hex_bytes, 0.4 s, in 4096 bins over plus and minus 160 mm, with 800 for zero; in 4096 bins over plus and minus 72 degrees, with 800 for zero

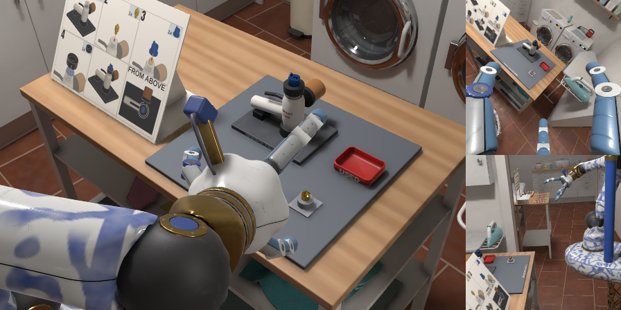R 12 422 424, 26 49 83, 94 7 -33, 142, tips 0 -82 147, 71 41 147, -71 41 147. Base. Camera 1699, -3 68 73, 100 5 0

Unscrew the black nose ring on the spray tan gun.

80A880B927CE697A8D000800800800800800800800800800800800800
